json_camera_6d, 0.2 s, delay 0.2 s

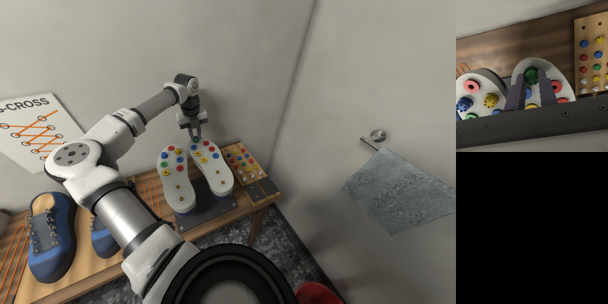R -139 -65 702, 0 70 72, 90 -31 30, 20. Base. Camera 636, 0 -70 -72
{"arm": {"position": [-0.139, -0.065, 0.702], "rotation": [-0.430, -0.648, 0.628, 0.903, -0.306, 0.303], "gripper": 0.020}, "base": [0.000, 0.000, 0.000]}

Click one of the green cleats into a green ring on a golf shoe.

{"arm": {"position": [-0.139, -0.055, 0.713], "rotation": [-0.431, -0.649, 0.627, 0.903, -0.307, 0.302], "gripper": 0.000}, "base": [0.000, 0.000, 0.000]}
